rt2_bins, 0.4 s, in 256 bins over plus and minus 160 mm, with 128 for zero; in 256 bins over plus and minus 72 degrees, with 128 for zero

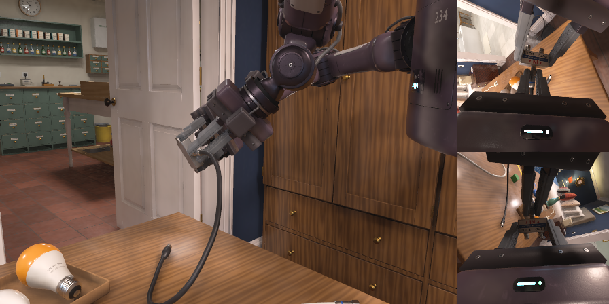R 536 -15 163, 34 89 -29, 49 9 87, 54. L 520 19 170, 74 -7 -67, -66 -26 -70, 11. Base. Camera 402 631 294, 11 -97 -20, -99 -11 1

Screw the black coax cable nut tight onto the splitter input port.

0 128 128 128 128 128 128 162 128 128 128 127 128 128 202 128 128 128
